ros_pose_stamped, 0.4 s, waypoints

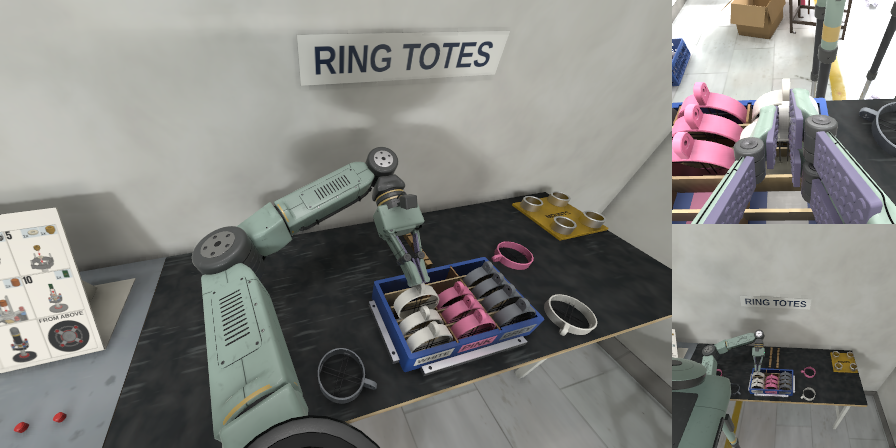R 505 -242 156, -87 -5 -49, -3 100 -5, 7. Base. Head -13 40. Camera 239 -19 546, 75 -17 -64, -22 -97 0
pose: {position: {x: 0.5051, y: -0.2416, z: 0.1565}, orientation: {x: -0.002, y: -0.863, z: 0.030, w: 0.505}}
gripper: {position: 0.0075}
base: {forward: 0.0000, left: 0.0000, turn_left: 0.000}
head: {pan: -0.226, tilt: 0.699}

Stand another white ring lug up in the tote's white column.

pose: {position: {x: 0.5050, y: -0.2418, z: 0.1215}, orientation: {x: -0.001, y: -0.864, z: 0.030, w: 0.502}}
gripper: {position: 0.0004}
base: {forward: -0.0001, left: -0.0002, turn_left: 0.000}
